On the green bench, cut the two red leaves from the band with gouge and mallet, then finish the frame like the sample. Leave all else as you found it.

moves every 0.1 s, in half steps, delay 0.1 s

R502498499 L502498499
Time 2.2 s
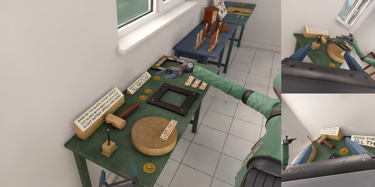C535 R532684568410507458461526588110e695729565 L476676383491511599596473512110e543757262

R502494499 L502494499
R502484499e494490500 L502484499e496486499
R502472499e494478500 L502472499e498472501
R502460499e493466498 L504460499e498460501
R504452499e494460500 L504452499e494452500
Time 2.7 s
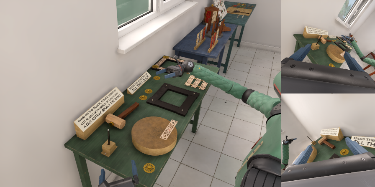C535 R532680568410507458461526588110e695725565 L476673383491511599596473512110e543752262

R502440499e490454503 L502442499e487446498
R502444499e492454502 L501444498e489448499
R502452499e492458500 L501450498e494452500
R502458499e494462500 L502456499e496454501
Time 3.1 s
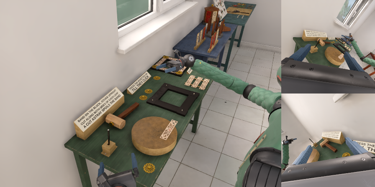C535 R532670568410507458461526588110e694715566 L476662383491511599596473512110e542742262

R502452499e492460500 L502452501e496452499
R502452499e494460500 L502454499e496454499
R502456499e494460500 L502456499e496456501
R502456499e494462500 L502456499e496456501
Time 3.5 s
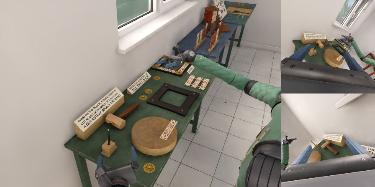C535 R532661568410507458461526588110e694706566 L476653383491511599596473512110e542733262

R502456499e493462498 L504456499e496454499
R504456499e494462500 L504456499e496454499
R504458499e494462500 L502456499e496456501
R502452499e492460500 L502452499e494452502
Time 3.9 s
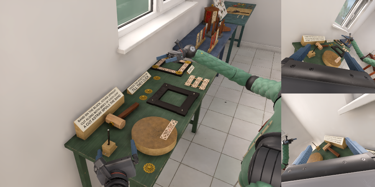C535 R532652568410507458461526588110e695697566 L476645383491511599596473512110e542725262

R502452499e491460498 L502452499e496452499
R502452499e492460500 L502454499e496452499
R504460499e493462498 L502460499e498456501
R502468499e494466495 L504468499e505464503
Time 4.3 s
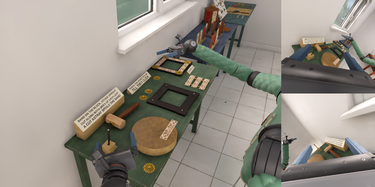C535 R532643568410507458461526588110e695688566 L476636384491511599596473512110e542716262

R502482499e494482495 L504482499e503478503
Le498490501
hold
hold
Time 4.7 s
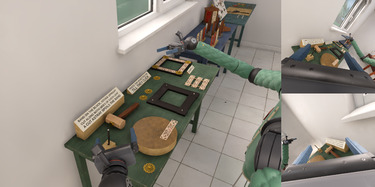C535 R532641568410507458461527588110e695686565 L476633384491511599596473512110e544713262

L501494498
hold
B499497501
B495489504
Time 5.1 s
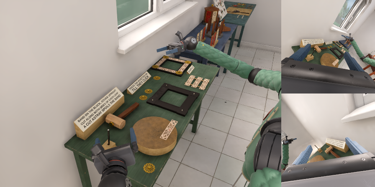C535 R532640568410507458461526588110e695685566 L476633383491511599596473512110e544713262

B490478507
B484466511
B480456514
B477447518
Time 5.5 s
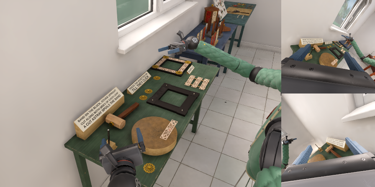C535 R538640570411507456459526587110e703686573 L486633384489511599595473514110e560713266

B474441520
B473438521
B473439520
B474442519
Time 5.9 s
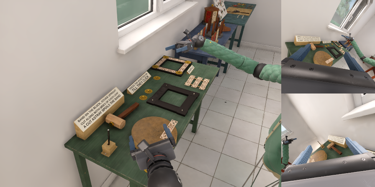C535 R551640576413507451454526585110e715686588 L510633388483511598594473519110e591713273

B476447517
B480455515
B484464512
B489476508
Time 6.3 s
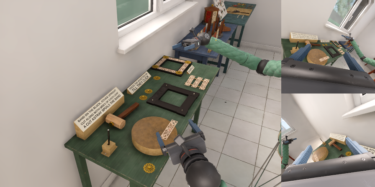C535 R562640582416507446450527582110e724686601 L531632392478511597593473524110e614713281

B494488503
hold
hold
hold
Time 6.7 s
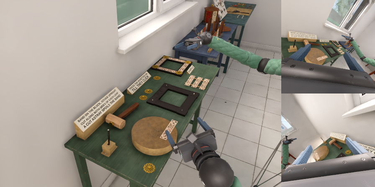C535 R564640583416507446449527582110e726686603 L534633393477511597593473525110e618713282

hold
hold
hold
hold
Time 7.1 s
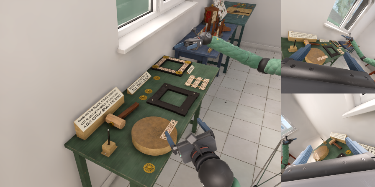C535 R565640583416507446449526582110e726685603 L535633393477511597593473525110e618713282

hold
hold
hold
R493504492502498499460 L493502504501502502460
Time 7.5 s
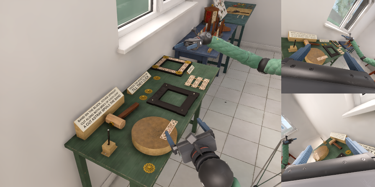C535 R564640583416507446449526582110e726685603 L535633393477511597593473525110e618713282

R480514483506496498460 L482510510501506502460
R458528471511492495460 L460522520499510504460
R437542458515490494460 L441532528500516506460
R418552443519486492466 L423542535498520507460
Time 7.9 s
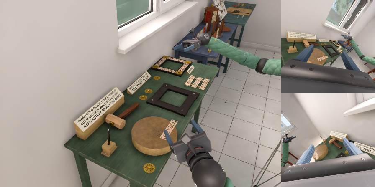C535 R558644579419512443446523581072e717686602 L529636396482511598595475520071e612713285

R410560437522484491500 L411548539498524509460
R410560437522484489500 L408548542498524509479
R412560436522484489500 L408548542498524509500
R412560436522484491500 L411548543499524511500e411496566
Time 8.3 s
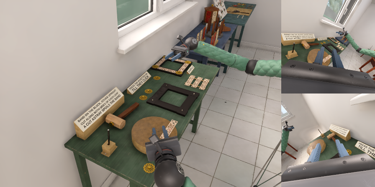C535 R539658566427526437439516577048e695687599 L510647404499511599598481503026e595711293

R411560439522484491500 L410548541499524511500e412498576
R408562437522484491500 L409550544498524509500e408494584
R411560439522484491500 L408548542498522509500
R411562439524484491500 L409550544498524509500
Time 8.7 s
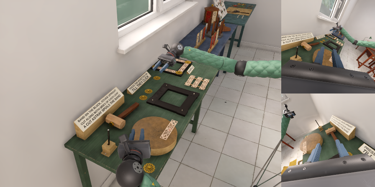C535 R520671554437541434430508571048e673685592 L491658413516511598598487486026e578710309

R411560441524484489500 L409548544499524511500
R413560440522486489500 L410548541499522511500
R416562442522486491500 L410548541498522509500
R427568451521488492500 L410548541497522509500
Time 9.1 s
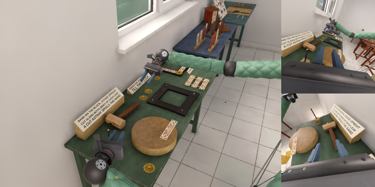C535 R500685541448555435423503564048e650680582 L471669422532513594595494469026e561704328

R442576461515490494500 L414548542497522509500
R463582473510494497500 L429554548498520509500
R481578487506496498500 L449558553498516507500
R494560495 L476556553498512507500
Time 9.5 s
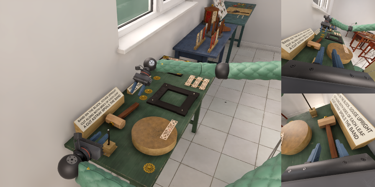C535 R489701534455564437419500558048e640681573 L454681431546515588589498454026e547695348

R501540498 L497550547
R504516501 L510540535499502502500
L513526523e497506538
L508512512
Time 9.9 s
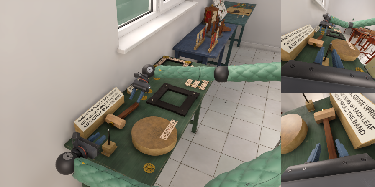C535 R488709533456564437418501558048e640683572 L452691440549517585586500450026e546696355

L506502505
hold
hold
hold
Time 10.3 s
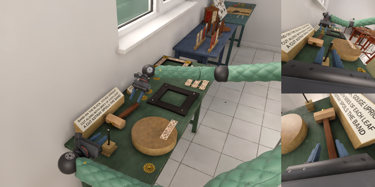C535 R488709533456564437418500558048e640683572 L453692441549517585587500450026e547696356

hold
L504494501
R504492501 L506492500
L506492500
hold
R504496501
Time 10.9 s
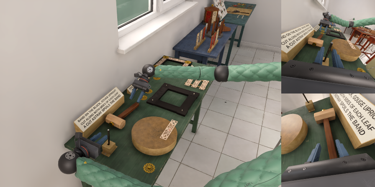C535 R488709533456564437418500558048e640683572 L453691441549517585587500450026e547697355

hold
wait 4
R499506496 L507502502501500502500
R493518490 L510512505503500503500
R486534481500498500500 L515526510504500507500
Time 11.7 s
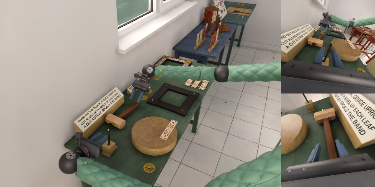C535 R488711532456564437418500558048e639683571 L454693441549517585587502450026e547698355

R482546474 L519536515507500508500
R484550475500498500500 L523532520504500507500
R489544484501498502500 L522522525504500505500
R496526493 L521510527
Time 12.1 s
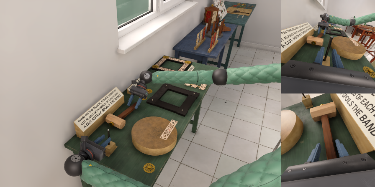C535 R484721528457564436417500556048e635686565 L458700446548517586586508450026e551702356

R502512499 L521504527
L518500526
R502498499 L515500523
L511500517
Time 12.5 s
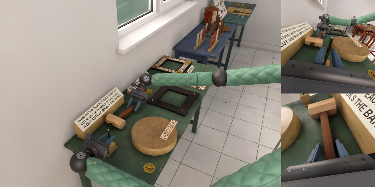C535 R484723528457564437417500556048e635687564 L461701450548517586586508450026e552705357

R502496499 L507500510
L506498505
hold
hold
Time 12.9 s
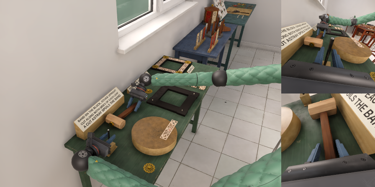C535 R483723528457564437417500556048e635687564 L461701451548517586586508450026e553705357

hold
R502496501500500500479 L502496501500500500474
hold
hold
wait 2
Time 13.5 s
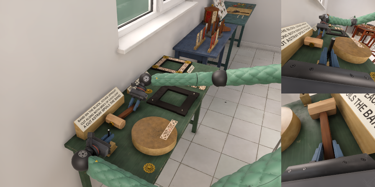C535 R483723528456564437418500557030e635687564 L461701452548517586586508450008e552705358

hold
R504492499 L504492499
R504484499 L504488499
R504466499 L506478498
R502448499 L506466498
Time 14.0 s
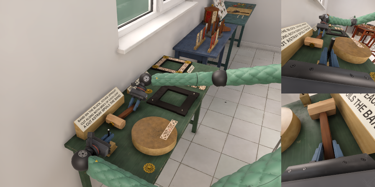C535 R483721528457564437418500557030e635686565 L461700452548516586586508450008e552705357

R501434496 L506458498
R498428492 L506454498
R494424487 L506450498499500496500
R491426484 L506442498496500495500
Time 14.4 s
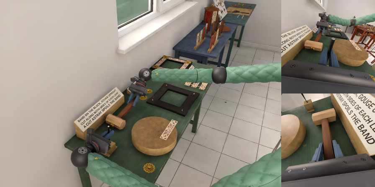C535 R483709526457564437417500556030e633680567 L462693451548517586586507450008e551703355

R487432479 L504446501494500493500
R487434477 L504454501494500493500
R489448478 L504470501496500493500e487488520
R493462483
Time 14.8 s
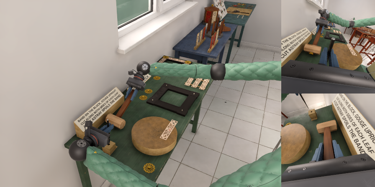C535 R480696522457565437417500556030e629674566 L462683451549518585586501450008e549700355

R497476488
hold
hold
hold
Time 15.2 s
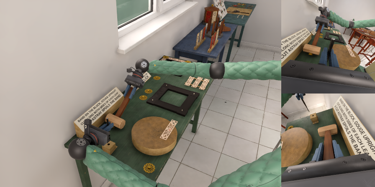C535 R478693520457565437417500556030e628673566 L462683451549517585587500450008e549701355

R502494501499500502490
R502494501498500501490
R502496501498500501490
hold
R504494501 L504496501
